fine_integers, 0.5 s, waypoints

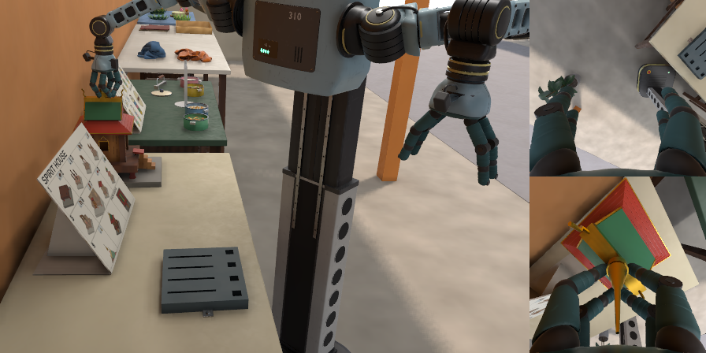R 156 -716 1045, 0 0 -100, -97 -24 0, 21, tips 18 -19 131, 19 19 131, -19 6 127, -19 -7 127. L 303 504 1217, 0 0 -100, 0 -100 0, 112, tips 19 66 131, 19 -66 131, -19 -66 131, -19 66 131. Base. Camera 1070 760 1500, -70 -58 -40, -66 75 6
15571,-71552,104523,24773,-19311,-83,2101,1815,-1862,13055,1857,1859,13100,-1857,618,12714,-1857,-696,12701,30264,50375,121676,31416,0,-18,11170,1856,6612,13103,1857,-6615,13100,-1857,-6615,13100,-1857,6615,13100,0,0,0

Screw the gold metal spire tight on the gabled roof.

17003,-71726,104554,15994,-27053,-140,602,1830,-877,12703,1857,341,12521,-1857,339,12524,-1857,-391,12544,30296,50395,121654,31405,0,-17,11170,1856,6612,13103,1857,-6616,13100,-1857,-6616,13100,-1857,6616,13100,-5,2,5
